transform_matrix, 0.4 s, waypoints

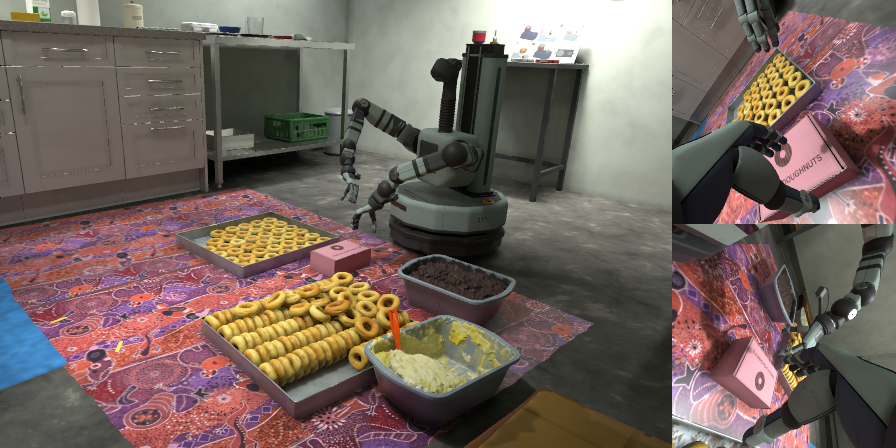R 477 -55 229, 38 18 -91, -12 98 14, 81, tips 13 -11 103, 18 89 104, 3 89 106, -10 90 102. L 490 154 170, -2 3 -100, -57 82 4, 69, tips 13 1 104, 18 -80 105, 4 -80 105, -10 -80 102. Base. Camera 1369 1926 834, -37 -87 -31, -92 38 4
right matrix: -0.915 -0.121 0.385 0.477 -0.056 0.983 0.177 -0.055 -0.400 0.141 -0.906 0.229; gripper: 0.081; thumb: 0.013 -0.011 0.103; index: 0.018 0.089 0.104; middle: 0.003 0.089 0.106; ring: -0.010 0.090 0.102
left matrix: -0.823 -0.568 -0.025 0.490 -0.568 0.822 0.033 0.154 0.002 0.041 -0.999 0.170; gripper: 0.069; thumb: 0.013 0.001 0.104; index: 0.018 -0.080 0.105; middle: 0.004 -0.080 0.105; ring: -0.010 -0.080 0.102
base: 0.000 0.000 0.000

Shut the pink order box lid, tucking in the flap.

right matrix: -0.915 -0.121 0.385 0.477 -0.056 0.982 0.178 -0.055 -0.400 0.141 -0.905 0.230; index: 0.018 0.089 0.105
left matrix: -0.748 -0.664 -0.003 0.463 -0.664 0.748 -0.002 0.163 0.004 0.000 -1.000 0.209; gripper: 0.081; thumb: 0.012 0.010 0.103; index: 0.018 -0.089 0.104; middle: 0.003 -0.090 0.105; ring: -0.010 -0.090 0.103
